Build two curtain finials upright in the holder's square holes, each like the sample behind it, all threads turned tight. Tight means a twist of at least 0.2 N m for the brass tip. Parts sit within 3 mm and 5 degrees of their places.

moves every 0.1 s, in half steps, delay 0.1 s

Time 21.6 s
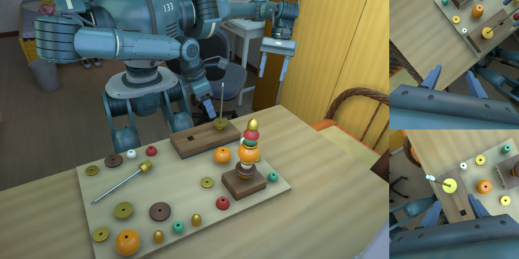C538 R511621426533594508523500403069e433550385 L566612462483591461409500541060e568580556

R444496401500520500500
R451514394500520500500
R457530391499520502500
R457536391499520502500
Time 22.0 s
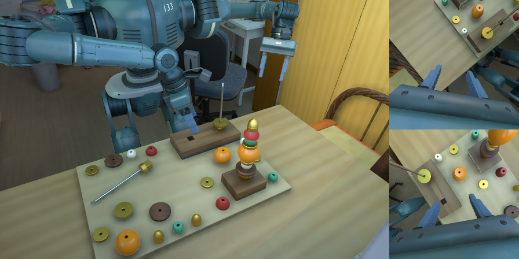C538 R499621405534594503509500400070e414549380 L566612462483591461409500541060e568580556

R459536392500520500500
R456536392500520500500
R456536392500520500500e455522500
R455538394500520500500e461518502
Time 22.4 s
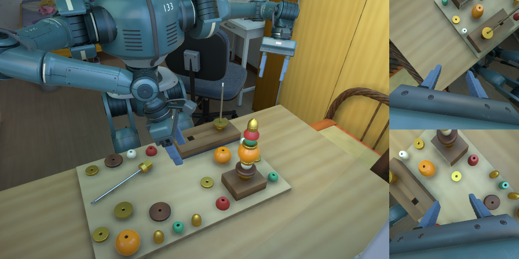C538 R490629382534594498494501400070e401556379 L566612462483591461409500541060e568580556

R456536397498520499500
R456532404498520499500
R464526421499516502500
R476520445499510502500
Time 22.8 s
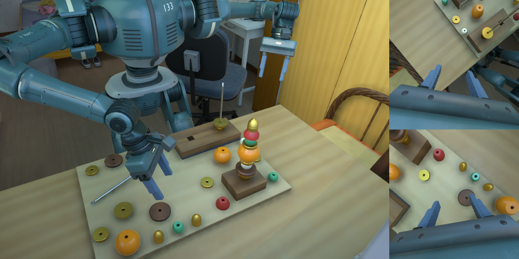C538 R481637361534594493480500402070e393560379 L566612462483591461409500541060e568579556

R485512467500506500500
R494506487
hold
hold
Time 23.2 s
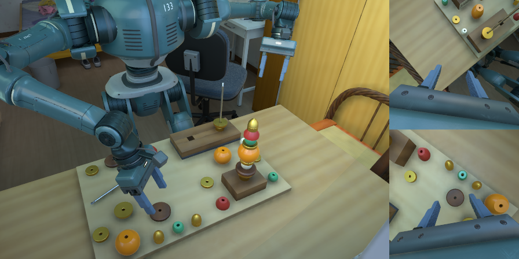C538 R478639355533594492476501403070e392563380 L566612462483591461409500541060e568579556

hold
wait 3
R500512500
R501526498
R501544498
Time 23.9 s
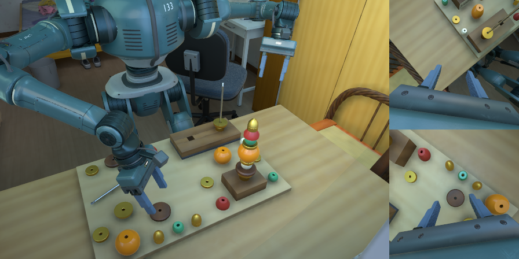C538 R478640355533594492476500403070e392563379 L566612462483591461409500541060e568579556

R500554500
R500548500
R500534500498500499474
R500518500
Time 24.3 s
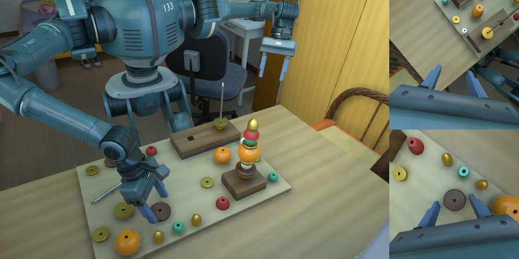C538 R478650355533594492476501403070e394568379 L566612462483591461409500541060e568579556

hold
hold
R500500500
hold
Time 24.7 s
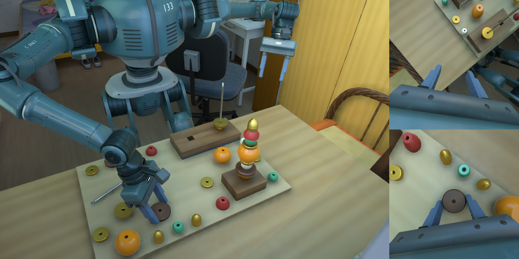C538 R478652355534594492476500403055e394569379 L566612462483591461409500541060e568579556

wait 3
R501484503
R503464507e497474501 Le500502500
R510442525
R519428549
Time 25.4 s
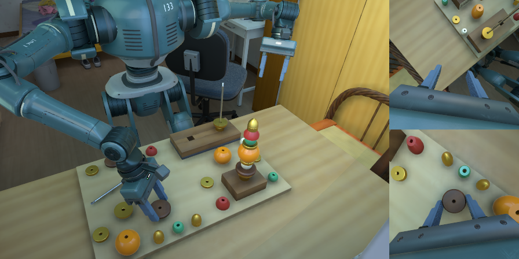C538 R478649355534594491476500403054e394567379 L566612462483591461409500541060e568579556

R525424570
R529426582
R534432589
R536438593502500501500
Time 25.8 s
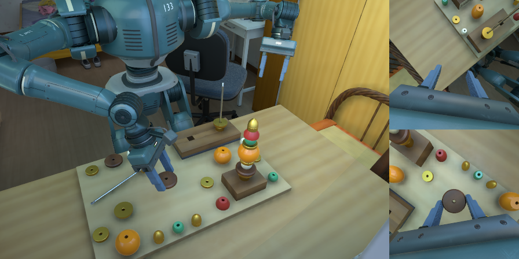C538 R483633369534594491476500403054e394558380 L566612462483591461409500540060e568580556

R537442596
R537446599e548454506
R539450600500500500500
R539452600
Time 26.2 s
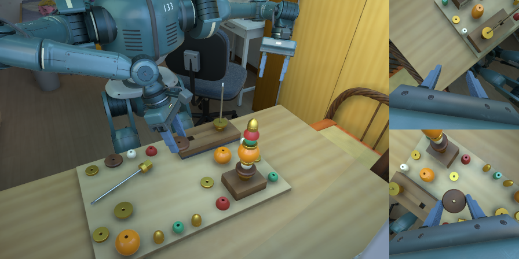C538 R491620389533594492476500403054e402549380 L566612462483591461409500541060e568580556

R543452600
R544454599
R546454600
R547454598e580458534
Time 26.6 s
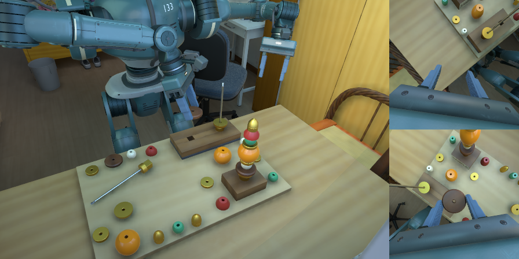C538 R500610410533594491476500403054e416540384 L566612462483591461409500541060e568580556

R544454591e574458539
R542458580
R531468560
R522478540
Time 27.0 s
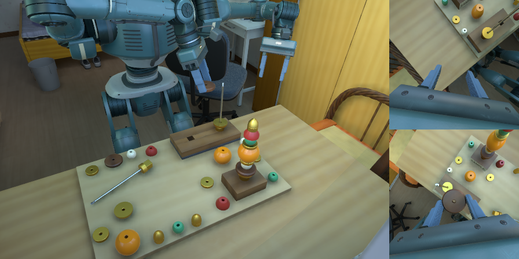C538 R510600430533594491476500403054e432532391 L566612462483591461409500541060e568580556

R509488520
R503496507
hold
hold
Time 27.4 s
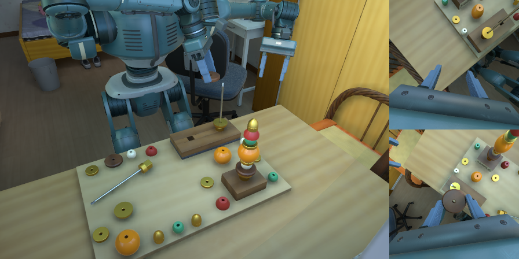C538 R512597435533594492476500403054e437530394 L566612462483591461409500541060e568580556

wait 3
R523502493
R548504488
R548504488
R534502491
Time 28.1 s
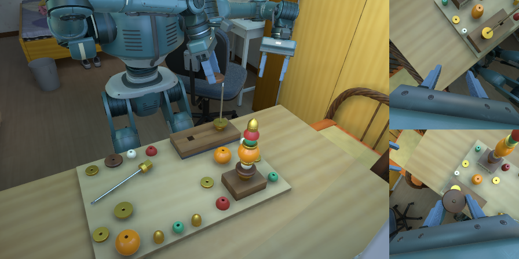C538 R517598434533594492476500403054e440531395 L566612462483591461409500540060e568580556

R517506496
R506516499
R500532500
R498548499
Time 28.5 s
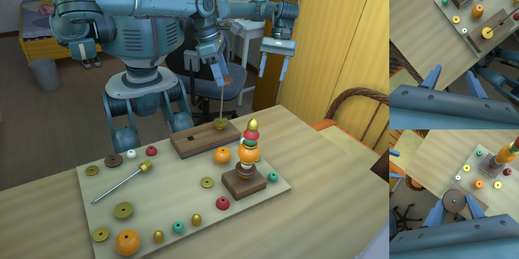C538 R522599433533594492476500403054e443533396 L566612462483591461409500541060e568580556

R500566500
R500582500
R500590500
R501590498e523536500
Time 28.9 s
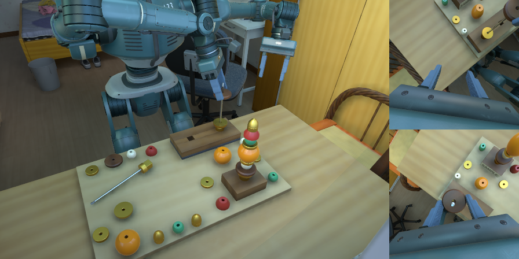C538 R522613433533594492476500403054e446539395 L566612462483591461409500541060e568580556

R501584498
R500576500
R500558500
R500538500
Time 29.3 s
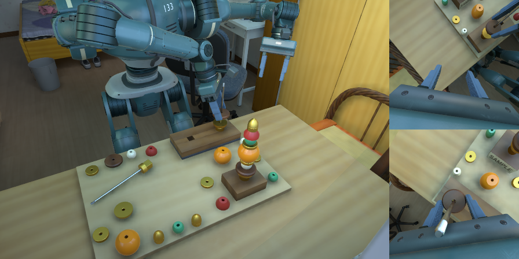C538 R522631433533594492476500403054e451548395 L566612462483591461409500540060e568580556

R500518500
hold
hold
R500500500500500500511 L494506491500510500484
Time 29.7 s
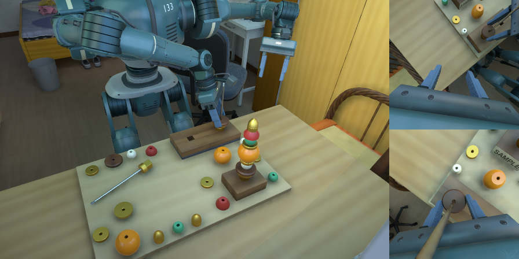C538 R522636433533594492476500403054e452551395 L566612462483591461409500541060e568580556

R500496500 L488514478501522498500
R500482500 L480526464503538499500
R496464500 L475534454503552499500
R479452503 L469538448502560497500
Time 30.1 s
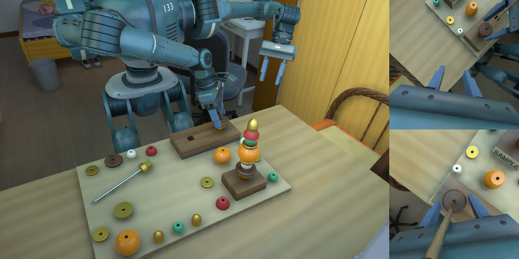C538 R522635433533594492476500403065e452550395 L563615458477591465416500554044e573576551

R461450509 L467540444502562497500
R449456506500498500500 L463538442502564497500
R443464497500494500495 L461536442501564498500
R425466481498488499500e423466473 L462534443499564497500e525462381
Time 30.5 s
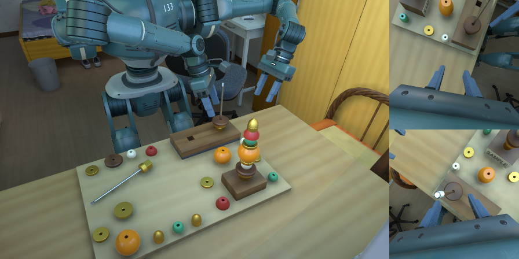C538 R515625434534594492476500403065e445543393 L556623446467592481449500586044e583566531

R406466469499484497500e394466469 L465534443500564496500
R393472456499484497500 L468536442500564496500
R389482447501482498500 L468538442499564497500
R391490441500482500500 L471538444498562496500
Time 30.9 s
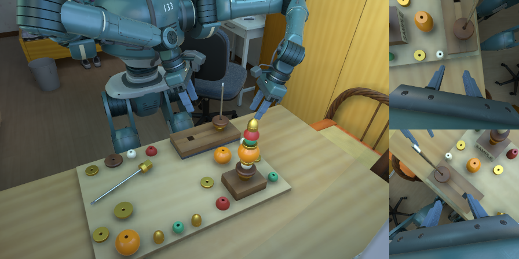C538 R496618428536593495486500401060e423537386 L549631434463593498494499600044e587560505

R394494439500482500500e336516499 L474536451498558496500
R401498436500484500500e335522515 L483528463499544497500
R408500435501484498500e344536530 L489518476498528499500
R415500440501484498500e359544541 L496510488498514499500
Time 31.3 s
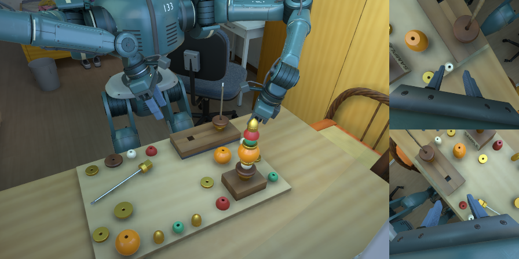C538 R473616415538592500499500400060e388541385 L543638423467594512535500594044e584561484

R418500442498486499500e377548550
R418498442498486499500e390550559 L500500500
R418496442500486500500 L500498500500500500500
R414492441501486498500
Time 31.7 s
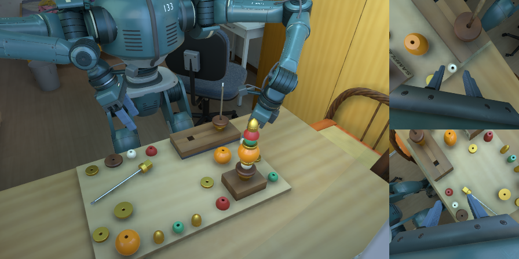C538 R456615403540592504510500400060e360551396 L543639422469594514541500591044e583562481

R411490439501484498500
R410488441500484500500
R412488445500484500500
R430490456500488500500
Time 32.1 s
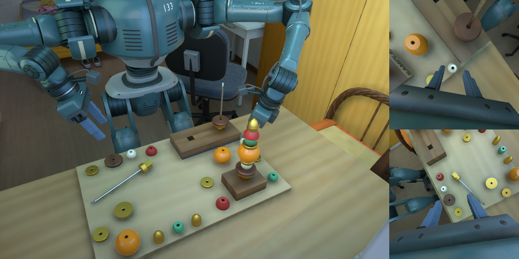C538 R437613390541591509521500402060e344563410 L543639422469594514541500591044e583562481

R453494470500492500500
R477496483
hold
hold
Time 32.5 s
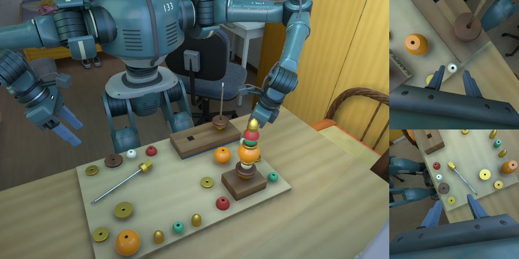C538 R426612384541590512527500404060e340567416 L543639422469594514541500591044e583562481

R500500500
L500502500
L497512501
L496524500
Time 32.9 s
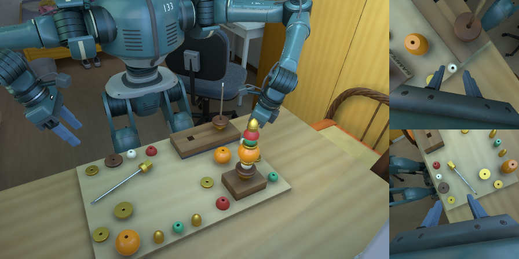C538 R426612384541591511527500404060e340567416 L543640422469594514541500591044e583562481

L496538500
L496544500
L497540501
L500528500500500500474e496508491
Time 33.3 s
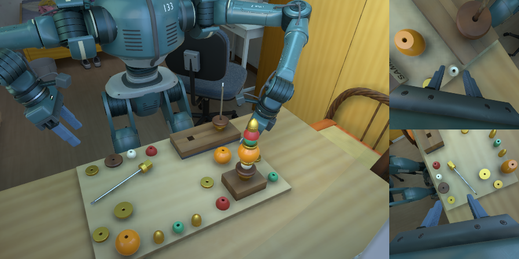C538 R426612384541591511527500404060e340567416 L542648422469594514541500591044e582565479

L500516500e496500491
L500506500
L500502500
hold
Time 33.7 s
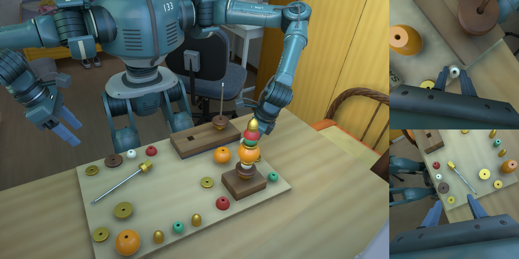C538 R426612384541591511527500404060e340567416 L542650422469594514541500591028e582566478

hold
L500484500
L500460500500498500500
L500428504500486500500
L498402511500472500500
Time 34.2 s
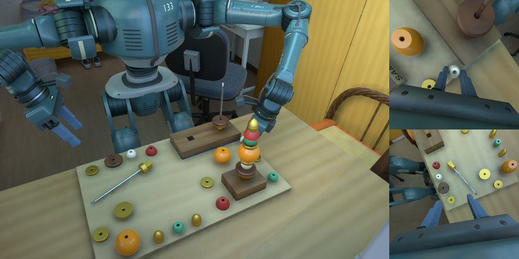C538 R426612384541591511527500404060e340567416 L542647422468594514540500591028e582565479

L488388519500460500500
L475384525500454500500e508452562
L468386529500452500500e505452564
L462388530501450503500e501460559
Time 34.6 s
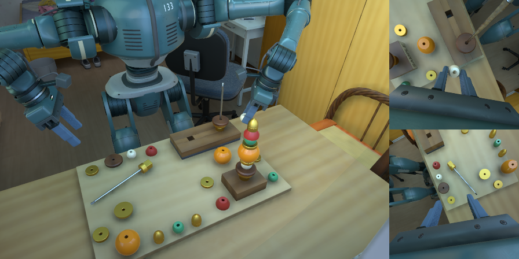C538 R426612384541591511527500404060e340567416 L539624425467594504515500599028e585555491

L460396534501452503500e498466553
L458408533502458501500
L465432525502470501500
L478456517502482501500
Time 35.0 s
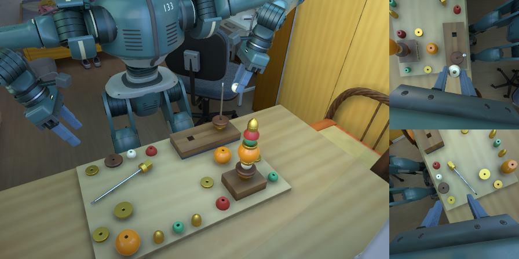C538 R426612384541591511527500404060e340567416 L531602433467594493480501598028e585547503

L489478510
L496492502
hold
hold
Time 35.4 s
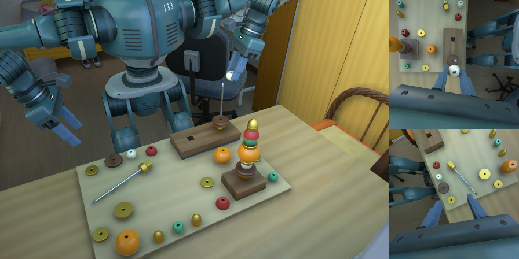C538 R426612384541591511527500404060e340567416 L528596435467594491473500596028e584546505

hold
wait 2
L484502495
L469504493
L469506493
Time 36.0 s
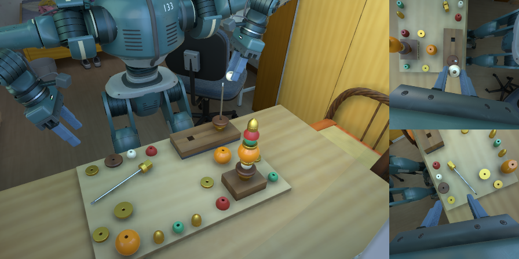C538 R426612384541591511527500404060e340567416 L527596434467594491473500596028e584545503

L478506493
L489508498
L497514501
L500528500
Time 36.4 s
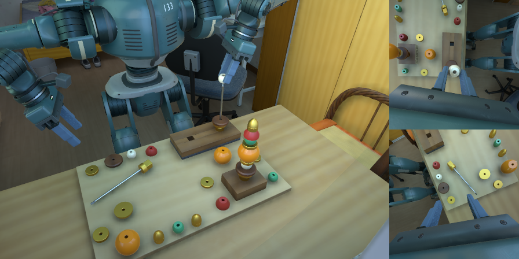C538 R426612384541591511527500404060e340567416 L522598433467594491473500596028e583544499

L500544500e502508497
L500562500
L500576500
L502584501
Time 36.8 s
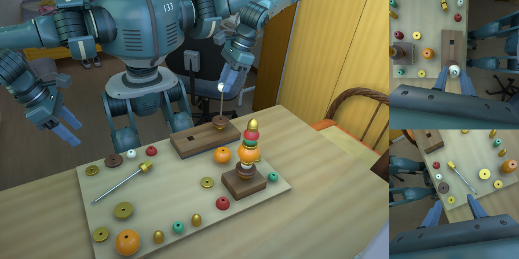C538 R426612384541591511527500404060e340567416 L522607433467594491473500596028e584546498

L502584501
L500578500e503522483
L500570500e502518482
L500552500
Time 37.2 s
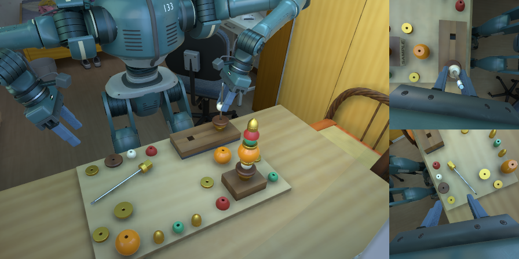C538 R426612384541591511527500404060e340567416 L522624433467594491473499596028e585552495

L499534502
L500516500
hold
hold
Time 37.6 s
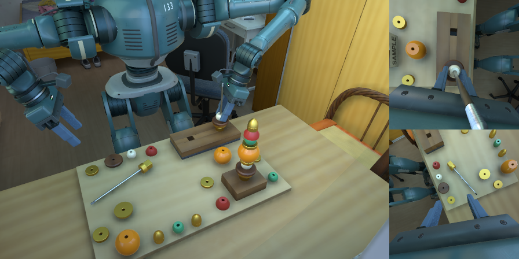C538 R426612384541591511527500404060e340567416 L522632433467594491473500596028e585555493

hold
L500500500
hold
hold
hold
L500500500500500500511
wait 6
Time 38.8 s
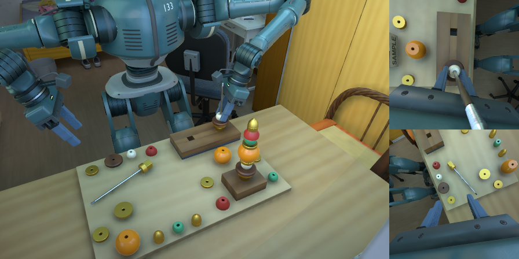C538 R426612384541591511527500404060e340567416 L522632433467594491473500596029e585555493

hold
L503494499
L510478504
L522464507
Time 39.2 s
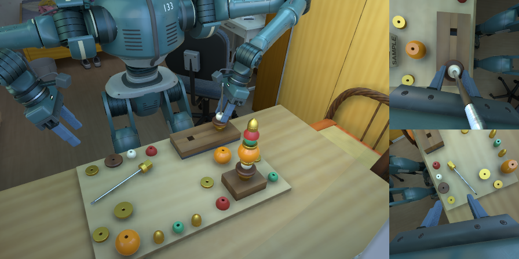C538 R426612384541591511527500404060e340567416 L522632433467594491473500596039e585555493

L537458509500498500500
L555460499500490500513
L571468474500478500500
L577484442500468500500
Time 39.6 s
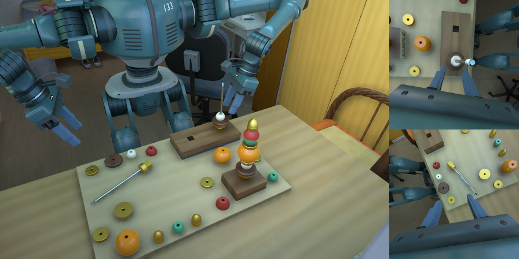C538 R426612384541591511527500404060e340567416 L529624434467594490470500595043e586554502

L571510413500460500500e495492459
L556538399500458500500e491492431
L541562405501458498500
L527572423499462497500
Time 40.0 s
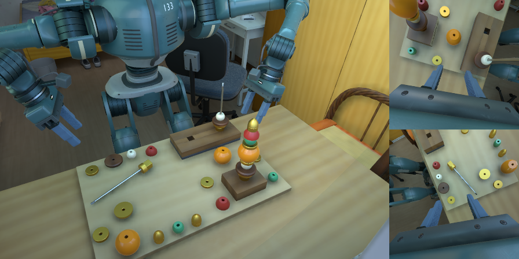C538 R426612384541591511527500404060e340567416 L544625418471594481445500584052e585553496

L515564450498472499500
L507544474498482499500
L502522489
hold
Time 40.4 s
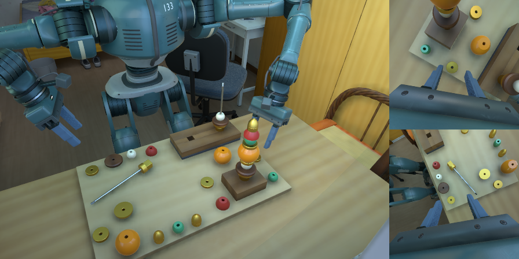C538 R426612384541591511527500404060e340567416 L548637406476594476429500570052e584557485

hold
hold
hold
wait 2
L500514500
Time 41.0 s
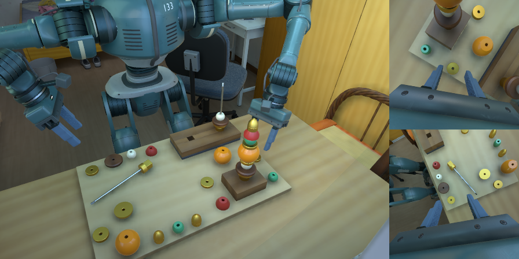C538 R426612384541591511527500404060e340567416 L548638406477594476428500570052e583557484

L500528500
L500544500
L500552500
L499546502
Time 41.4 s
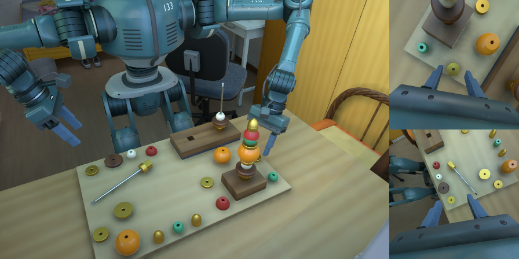C538 R426612384541591511527500404060e340567416 L548645406477594476428500570052e583560483

L499532502500500500474
L500518500
hold
L500502500
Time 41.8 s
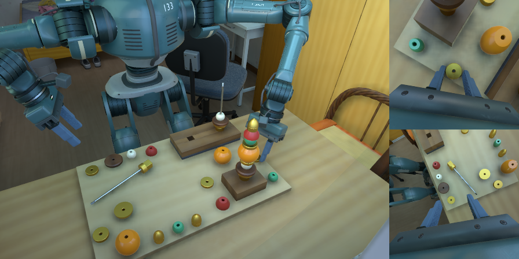C538 R426612384541591511527500404060e340567416 L548651406477594476428500570038e583563481

hold
hold
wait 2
L500484500
L498466503
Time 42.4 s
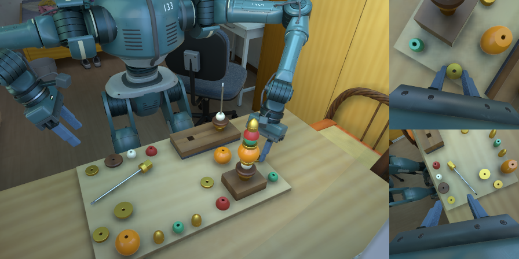C538 R426612384541591511527500404060e340567416 L548651406477594476428500570037e583563481

L493440512499506502500e503466521
L483420523499514502500e507464535
L474408538500524500500e507464545
L468406551501528498500
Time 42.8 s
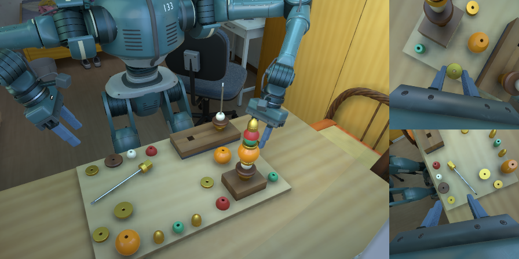C538 R426612384541591511527500404060e340567416 L546637409474594477433500574037e584558486

L467406557502530501500
L465408560502532501500
L462408561502532501500
L460410560500530500500
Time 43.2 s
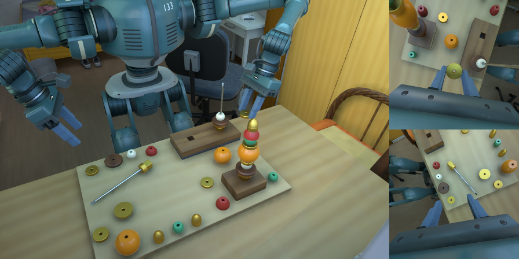C538 R426612384541591511527500404060e340567416 L538617422470594483452501588037e585552497

L459416557500530500500e496476533
L464426550502526501500e495476523
L472444537502518501500
L481462523502510501500
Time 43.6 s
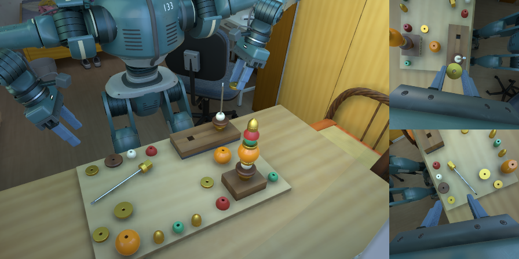C538 R426612384541591511527500404060e340567416 L531600433468594489470501595037e585547504

L490482513
hold
hold
hold
hold
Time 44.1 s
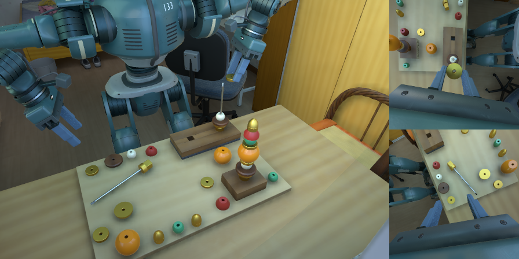C538 R426612384541591511527500404060e340566416 L529597436467594491472500596037e584546506

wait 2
L481500493
L464502489
L464504489
L476504492
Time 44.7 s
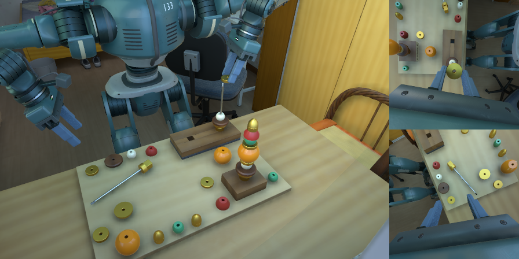C538 R426612384541591511527500404060e340566416 L524597434467594491472500596037e584545502

L488508497
L496516500
L500532500
L500550500e501510494
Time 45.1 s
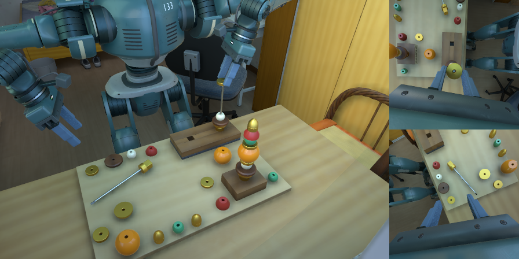C538 R426612384541591511527500404060e340566416 L522600433467594491472500596037e583544499

L500570500e502516489
L500584500e506524487
L500588500
L502582501
